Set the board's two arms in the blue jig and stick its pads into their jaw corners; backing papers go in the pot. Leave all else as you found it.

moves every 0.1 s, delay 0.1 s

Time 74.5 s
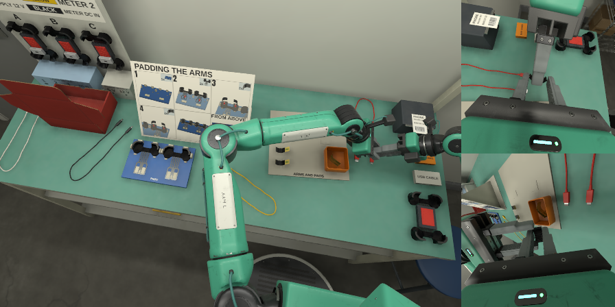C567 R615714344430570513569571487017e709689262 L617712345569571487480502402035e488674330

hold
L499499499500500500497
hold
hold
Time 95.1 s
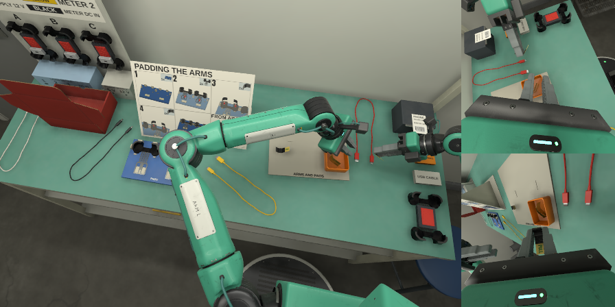C567 R616714344430571513570571487017e709690262 L591696339566574487449531420016e465669324

L530503494513513493500
L530510493508509495500
R499499499 L531516493505505497500
L527518494502502499500
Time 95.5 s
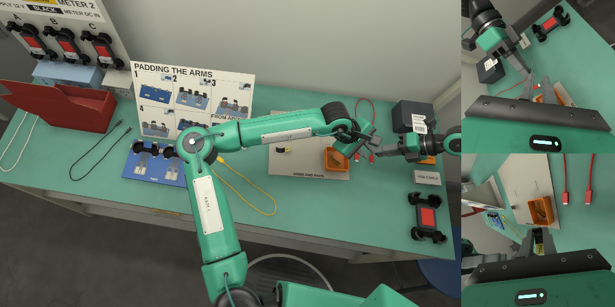C567 R616714344430571513570571487017e709690262 L604698337569571487438549438016e476671328

L519515495
L509508496
L502502498
hold
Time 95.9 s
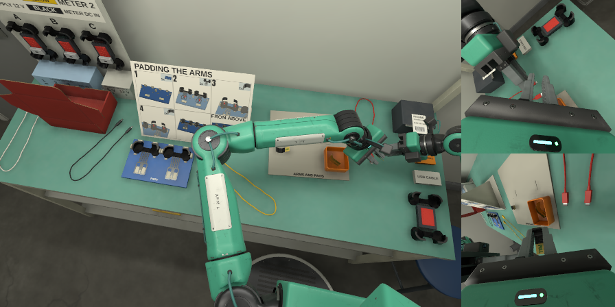C567 R616714344430571513569571487017e709690262 L613704336569571486438550440016e483674330

hold
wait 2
R498499499 L498499499
R496499499 L496499499
hold
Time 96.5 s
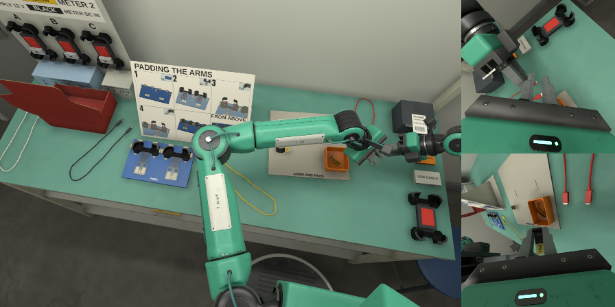C567 R616714344430571513569571487017e709690262 L613704336570571487438550440016e483674330

hold
hold
L502502500
L504505502501500499500
L507507503
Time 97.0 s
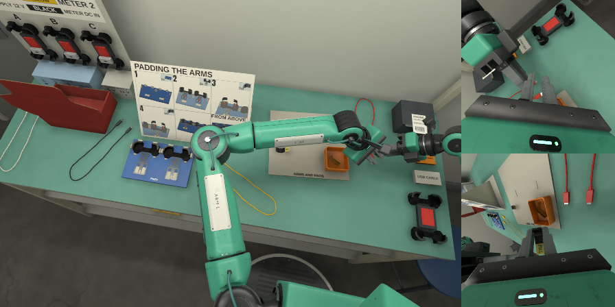C567 R615714344430571513570571487017e709690262 L613705336570571487438550440016e483674330

L508508503
L508508501501501500500
L507507500
L505505499
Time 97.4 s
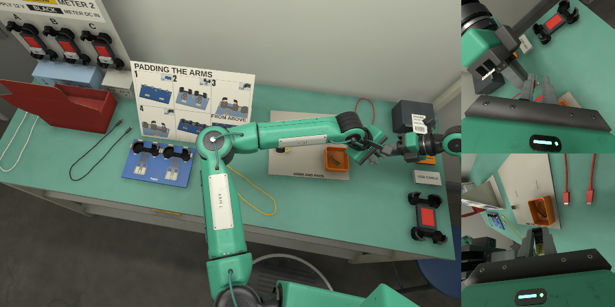C567 R615714344430571513570571487017e709690263 L616708337570570487438551441016e486677330

L504504498
L502502498
hold
hold
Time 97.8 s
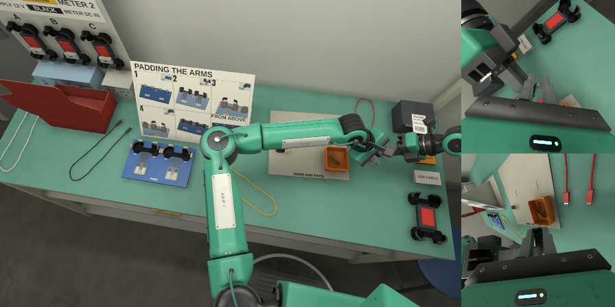C567 R615714344430571513569571487017e709690262 L619711337570570487437551441016e489678331

L499499499500500500484
hold
hold
hold
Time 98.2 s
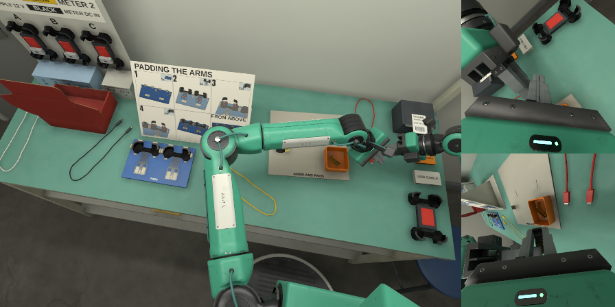C567 R615714344430571513569571487017e709690262 L619711337570570487437551441000e489678331

L498499499
L496500498
L495502497
L493504496e493499499
L491505496e492500499
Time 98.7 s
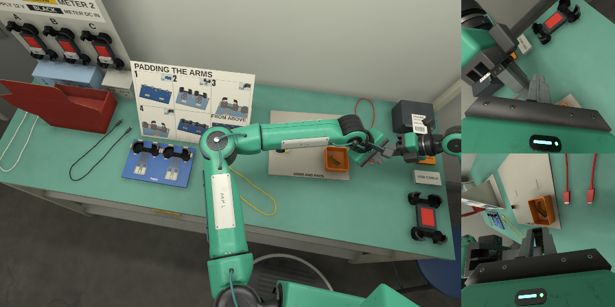C567 R615715344430571513569571487018e708690263 L618711337570570487437552442000e488678331

L490506496500499500500
L488509496
L487510497
L490508498
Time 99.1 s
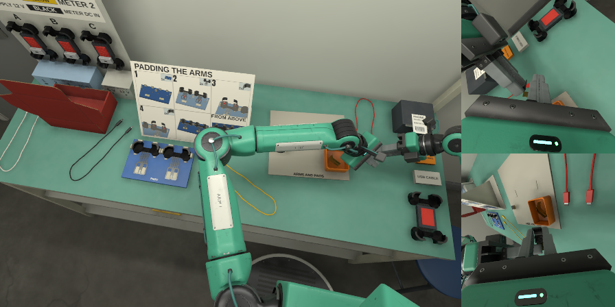C567 R615714344430571513569571487017e709690263 L614715335570570488438552441000e484678330

L494504499
L497501499
hold
hold
L497501500499499502500
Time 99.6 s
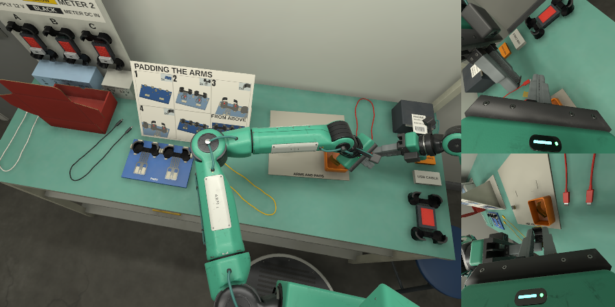C567 R615714344430571513569571487017e709690262 L612717335570570488438552441000e482680330

L495503502499498504500
L490505506498496507500
L486508509497494511500
L483511511497493513500
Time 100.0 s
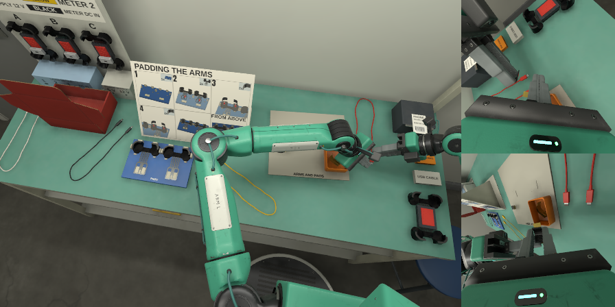C567 R615714344430571513569571487017e709690263 L609719337565575488437545437000e482678330

L482512511497492515500
L480512512497491516500
L480511513497490515500
L482512511498490514500
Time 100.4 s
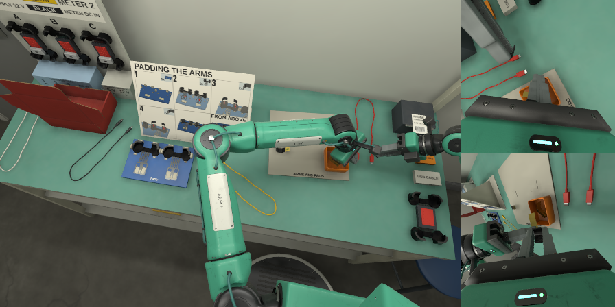C567 R615714344430571513569571487017e709690263 L602724342549587491437528427000e484672330

L484514510499491514500
L487518507499494510500
L491520505499496505500
L494519502500498502500e502505501
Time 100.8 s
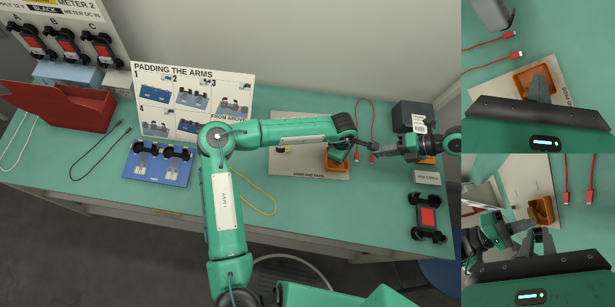C567 R615714344430571513569571487017e709690263 L596731346535593493443515420000e486669330

L498514500501500501514
L499507498
hold
hold
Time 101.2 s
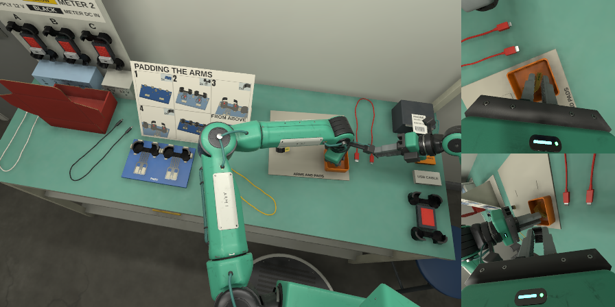C567 R615714344430571513569571487017e709690262 L595736346534594494443515419014e487671330

hold
L499493500
L500486500
L502478499499499498500
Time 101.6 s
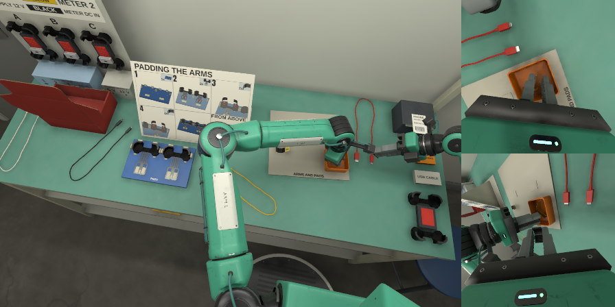C567 R615714344430571513569571487017e709690262 L595735347534594494443515419014e487670330

L504474499498497497535
L507475499496493494500
L510480499493489490500
R499499499 L512484499491488488500
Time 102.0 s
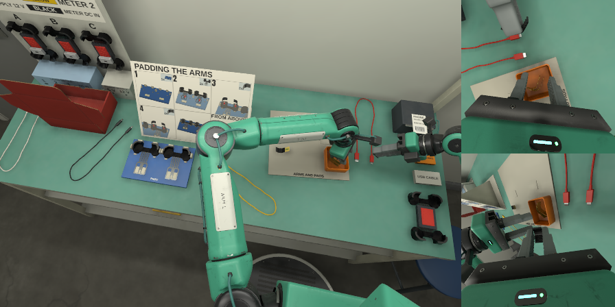C567 R615714344430571513569571487017e709690262 L598725346540591492450515415049e486668329

L513484500491488488500
L514483499490488488500
L513483499490489488500
L513483499489489489500
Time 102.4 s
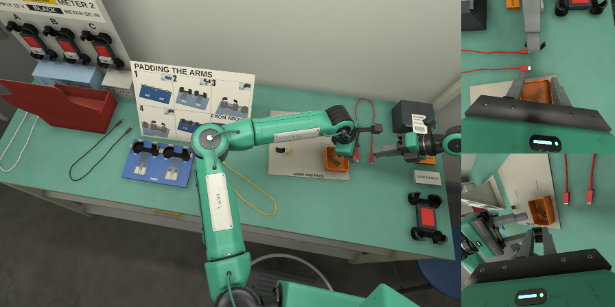C567 R615714344430571513569571487017e709690262 L604718346557581489468510406049e483671329

L513484499490490490500
L515485498492493492500
L515487497495496495500e510501502
L515488496e513497502
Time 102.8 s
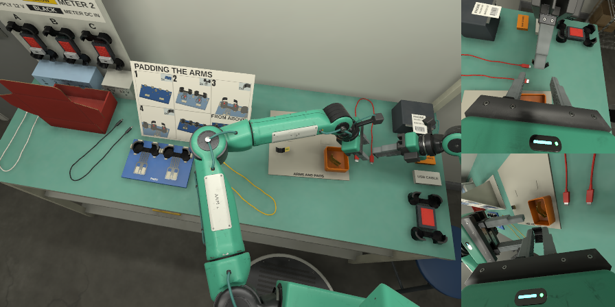C567 R615714344430571513570571487017e709690262 L610712347569571487481501402049e482675329

L512491496e511495501
L507495497
hold
hold
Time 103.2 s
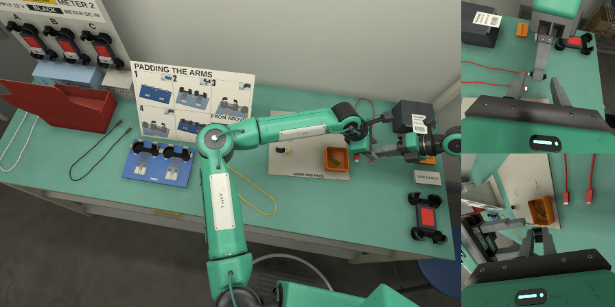C567 R615714344430571513569571487017e709690262 L614709346569571487481500402049e486672330

hold
L499499499
hold
L502502498500500499500
L504504497499501499497
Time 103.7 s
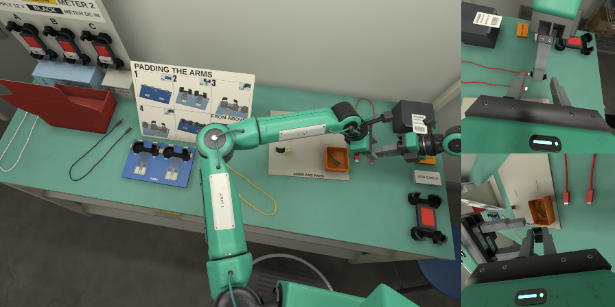C567 R615714344430571513569571487017e709690262 L614709346570571487481500402049e486672330

L504505497
L504504498500500500497
L502502498
hold
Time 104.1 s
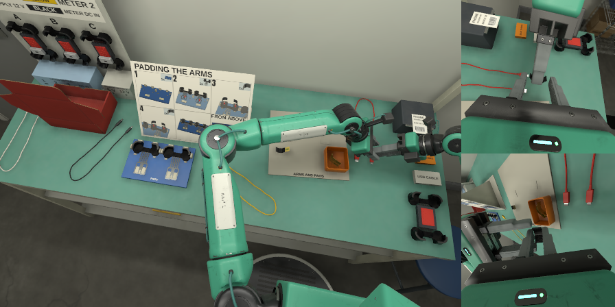C567 R615714344430571513569571487017e709690262 L616712345570570486481500402043e488674330

hold
L499499499500500500497
hold
L499499499500500500497
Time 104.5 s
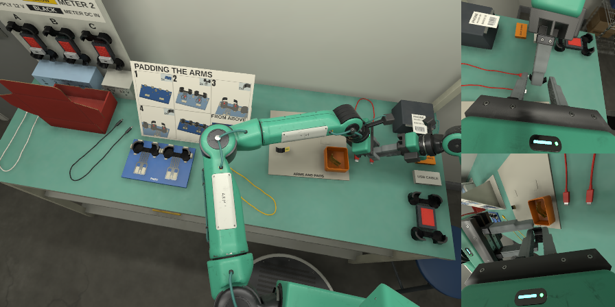C567 R615714344430571513570571487017e709690262 L617712345570570486481500402040e488674330

hold
L499499499500500499497
hold
L499499499500500500497
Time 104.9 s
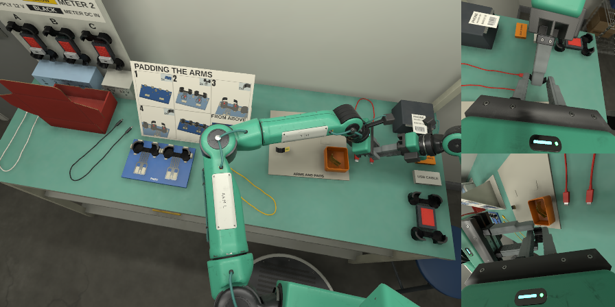C567 R615714344430571513569571487017e709690262 L617712345570570486481500402035e488674330

hold
hold
L499499499500500500497
hold
hold
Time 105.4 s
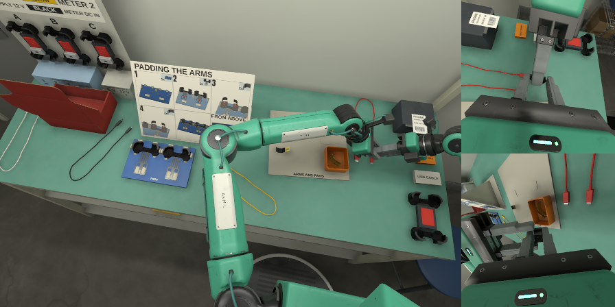C567 R615714344430571513570571487017e709690262 L617712345570570486481500402032e488674330

L499499499500500500497
R499499499500501500510
hold
R499499499500500500500 L498500500500500499497
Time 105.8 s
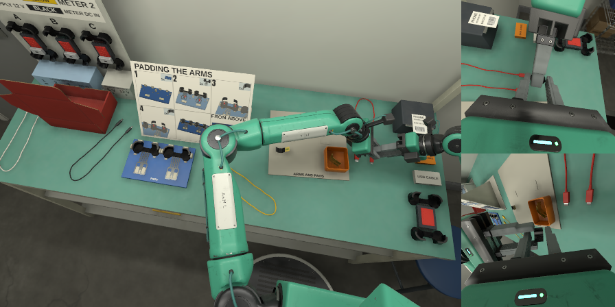C567 R615714344430571513569571487028e709690262 L617712345570570486480499402030e488674331

hold
R499498499
R503495498 L494502500
R508490497 L489505501499499501500
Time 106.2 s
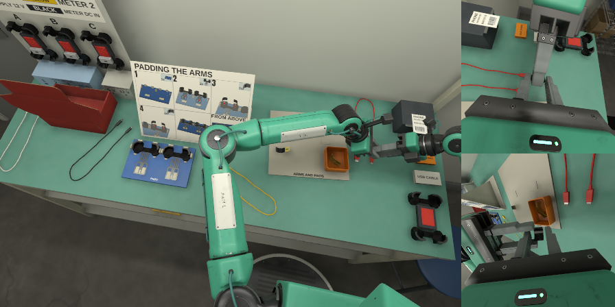C567 R615714344430571513569571487028e709690262 L616712345570570486480499402029e488675330

R513484496 L484503502497496502500
R516480495 L481498502494492504500
R515482495 L478494503491489505500
R511487496 L475492503488487507500
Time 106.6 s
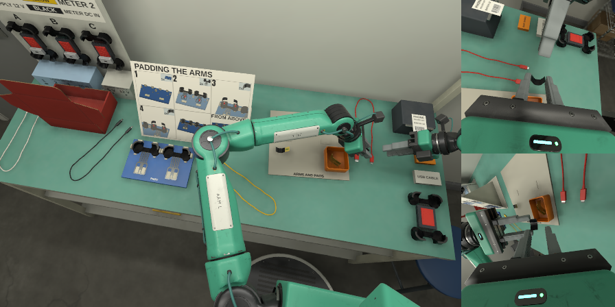C567 R622708343430571513569571487028e711689259 L610713346569571487488492401029e483674330

R505493498 L473494503487486507500
L471496502487485507500
L470500502488484507500
R498499499500500500506 L470500502488484507500e482487493
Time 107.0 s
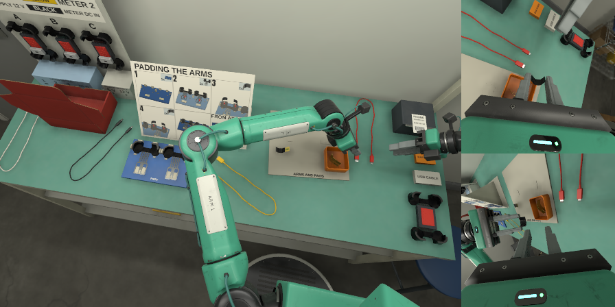C567 R624706342430571513569571487028e712688258 L598711347565575487511474404029e475669327

R495500500501498499500 L470501501488485507500
R491501501503496497500 L470500501489485507500
R484503503506494494500e491495516 L469502501489484508500
R477504504508491492500e488495520 L469501502489484507500
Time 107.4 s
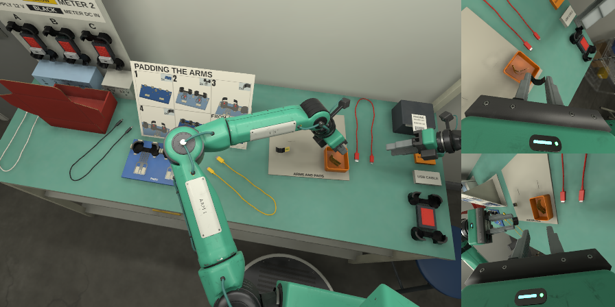C567 R622706343432572513572569492034e711688259 L586712348560579488535460415029e467664324

R472505505508488491500e483495527 L470501501489484507500
R470505506509487490500e481496528 L470501502490483507500
R470506507509486490500e479495529 L470502501490483507500
R469505506509486490500 L470500501490483507500
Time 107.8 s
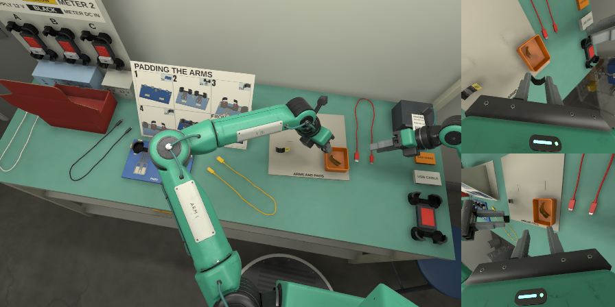C567 R610709345440579511580559513034e705685269 L574713349555583489558452434029e459661319

R470506505508486490500 L470502501490483507500
R470505506508486490500 L471501501490483507500
R470506506507485490500 L471501501491483507500
R470506506507485490500 L471501501491483506500
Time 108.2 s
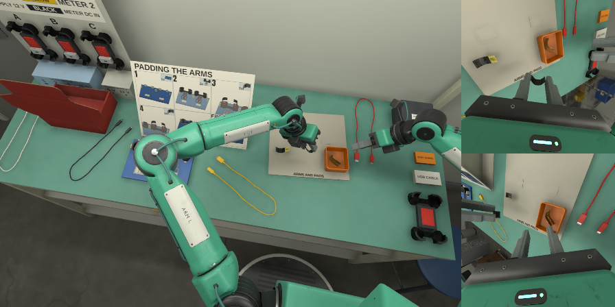C567 R598712348450586509582544537034e695683280 L561714349550586490577450459029e451658315

R471505506507485490500 L470501501491483506500
R471505505506484490500e468491525 L470501501492482507500
R470505505505484491500e468491523 L471501501492482507500e488492489
R470505505505484491500e465492523 L471500501492482507500
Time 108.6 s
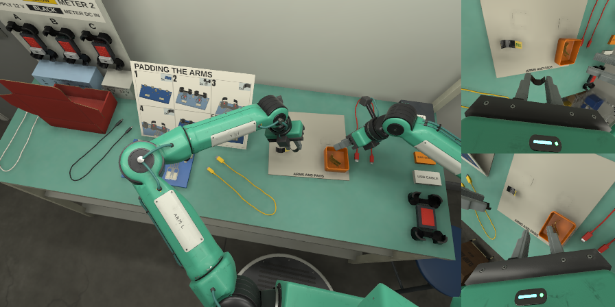C567 R585714350461592507576528559034e683680290 L548715350545589491588454487029e444656309

R471505506505484491500e465492521 L471500502493482506500
R471506506504484491500 L471502501493482506500
R471504506504483491500 L471500501493481506500
R472506505503483491500 L471501501493481507500
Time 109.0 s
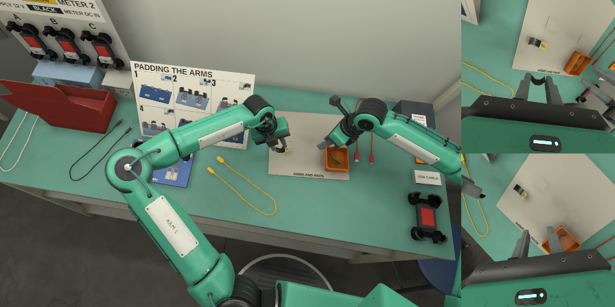C567 R572717353472596505562515577034e668676298 L536715350540591492591461516029e438654303

R472505505503483492500 L472501501493481507500
R472505505502483492500 L472500501494481506500
R472504505502483492500 L472500501494481506500
R471505505502483492500 L471501501494481506500
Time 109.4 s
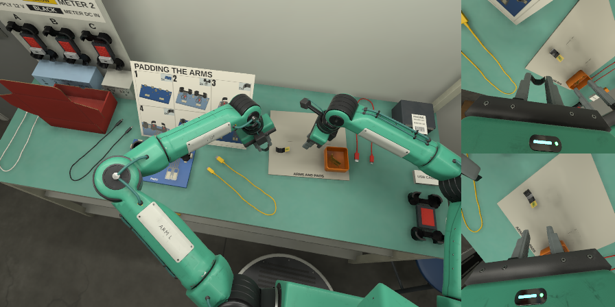C567 R560720356483598502542505591034e651674305 L523716351535594493585472545029e433653298

R472505505501483492500e454495508 L472501501495481506500e491497490
R474506505500483492500e454495506 L472500500495481506500e489503490
R478508504500483492500 L472500500495481506500e488510491
R482513502500485493500 L471501501495481506500
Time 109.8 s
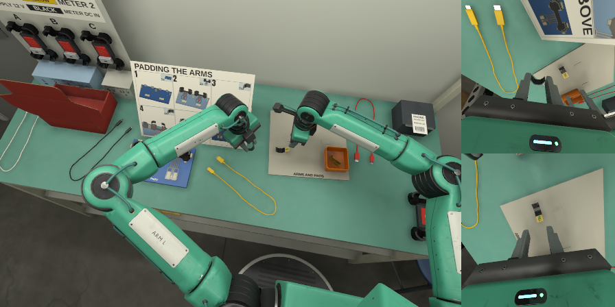C567 R548722358494600500518501598034e633672308 L511717351529596494570483569029e428653293

R486521502500491496500 L471501502496481506500
R490527501 L473500501497480506500e491506491
R495525500 L472500501497480506500e489513491
R498518499 L472500501497480505500e490511491
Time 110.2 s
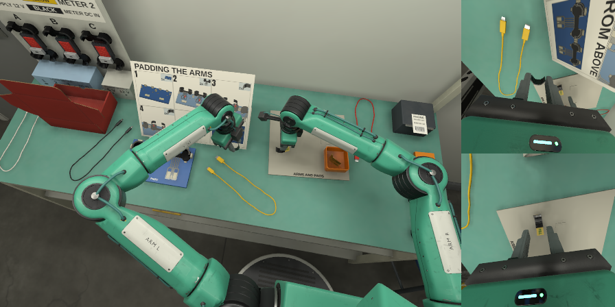C567 R542732359500600499507501600034e622676308 L499718352523597496548492587029e423657288

R501509499 L471501501497480505500
R501502499 L471500501497480505500
L472500501497481505500
L472500501498480505500e493509492
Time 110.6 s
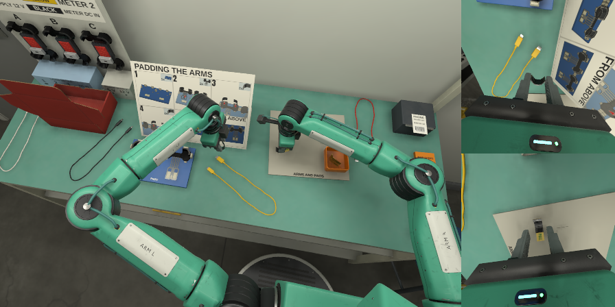C567 R542736359500600500507500600034e621679308 L486718353517598497521500598029e419661283

L472500501498480506500e493512493
L471501501498480505500e494509493
L471500501499480505500
L472500500499480505500
